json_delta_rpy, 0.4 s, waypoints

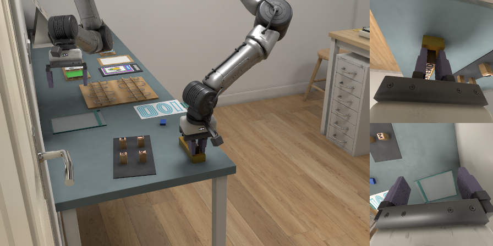R 313 -158 191, 30 8 -95, 33 -94 2, 94. L 415 260 41, -18 -9 -98, 45 -89 0, 19. Base. Camera 1545 415 650, -89 -15 -42, -15 99 -2

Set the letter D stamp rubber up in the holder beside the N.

{"right": {"position": {"x": -0.1, "y": -0.1, "z": 0.0}}, "left": {"position": {"x": -0.2, "y": -0.2, "z": -0.1}, "grip": 0.36}}
